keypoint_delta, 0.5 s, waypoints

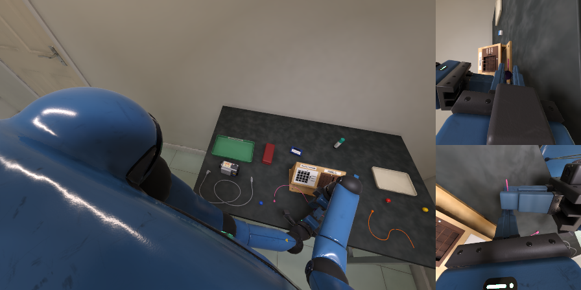R 442 796 226, -13 99 -2, -70 -11 -71, 0. L 461 806 193, 78 28 57, -21 96 -19, 18. Base. Camera 855, 0 81 58, 100 0 0

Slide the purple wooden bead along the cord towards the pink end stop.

R500500500510502511489498489 L500500499504482504496517498 B500500500
